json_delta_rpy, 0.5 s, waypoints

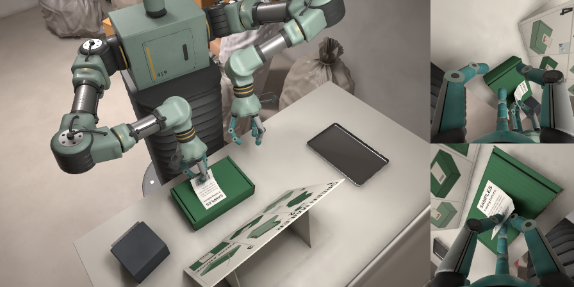R 440 -66 101, 40 5 -91, -91 -12 -40, 0, tips 0 -7 147, 5 4 147, -6 4 146. L 411 127 153, 42 -6 -91, 89 21 40, 56, tips 0 36 146, 31 -18 146, -32 -18 147. Base. Camera 960 -227 937, -58 24 -78, 44 89 -5

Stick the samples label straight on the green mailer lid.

{"right": {"position": {"x": -0.9, "y": -0.6, "z": -23.2}, "rotation": {"roll": -1.9, "pitch": 13.3, "yaw": -0.3}, "thumb": {"thumb_x": 0.0, "thumb_y": 10.4, "thumb_z": -5.4}, "index": {"index_x": -12.3, "index_y": -8.8, "index_z": -8.2}, "middle": {"middle_x": 10.9, "middle_y": -7.4, "middle_z": -7.0}}, "left": {"position": {"x": 0.0, "y": 0.0, "z": 0.3}, "rotation": {"roll": 0.1, "pitch": 0.0, "yaw": 0.0}, "thumb": {"thumb_x": 0.0, "thumb_y": -0.2, "thumb_z": -0.1}, "index": {"index_x": 0.0, "index_y": -0.5, "index_z": 0.1}, "middle": {"middle_x": 0.3, "middle_y": 0.3, "middle_z": -0.1}}}
